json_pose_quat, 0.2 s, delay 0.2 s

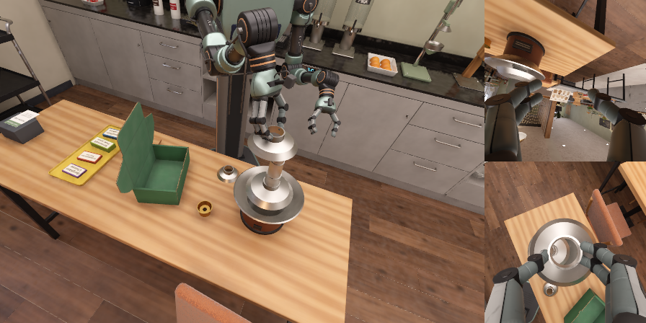R 736 -181 446, 44 15 -89, 45 -89 7, 43, tips 0 -31 145, 12 30 146, -12 27 146. L 557 173 237, 75 -33 -57, 32 94 -13, 70, tips 0 44 145, 12 -43 147, -12 -43 147. Base. Camera 1150 -442 814, -64 28 -72, 32 94 9
{"right": {"position": [0.736, -0.181, 0.446], "rotation": [0.023, -0.943, -0.235, -0.237], "gripper": 0.043, "thumb": [0.000, -0.031, 0.145], "index": [0.012, 0.030, 0.146], "middle": [-0.012, 0.027, 0.146]}, "left": {"position": [0.557, 0.173, 0.237], "rotation": [0.442, 0.113, 0.880, -0.132], "gripper": 0.070, "thumb": [0.000, 0.044, 0.145], "index": [0.012, -0.043, 0.147], "middle": [-0.012, -0.043, 0.147]}, "base": [0.000, 0.000, 0.000]}

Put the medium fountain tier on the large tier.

{"right": {"position": [0.718, -0.135, 0.419], "rotation": [0.030, -0.936, -0.270, -0.222], "gripper": 0.028, "thumb": [0.000, -0.005, 0.137], "index": [0.012, 0.009, 0.140], "middle": [-0.012, 0.009, 0.140]}, "left": {"rotation": [0.443, 0.113, 0.880, -0.132]}}
